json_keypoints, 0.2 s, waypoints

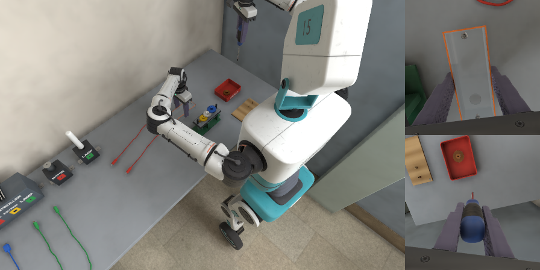R 560 -281 299, -1 -1 -100, 97 -26 0, 29. L 554 111 39, -1 0 -100, 99 12 -1, 58. Base. Camera -110 484 1006, 42 -32 -85, -63 -78 -2
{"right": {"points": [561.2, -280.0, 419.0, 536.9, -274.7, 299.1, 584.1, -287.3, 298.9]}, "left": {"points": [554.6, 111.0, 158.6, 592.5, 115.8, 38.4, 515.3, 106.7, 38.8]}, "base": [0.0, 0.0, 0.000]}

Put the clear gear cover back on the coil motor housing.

{"right": {"points": [560.9, -279.9, 419.6, 550.5, -278.3, 299.6, 569.9, -283.4, 299.6]}, "left": {"points": [553.8, 110.6, 192.6, 589.6, 115.1, 72.3, 516.4, 106.4, 72.9]}, "base": [0.0, -0.1, 0.000]}
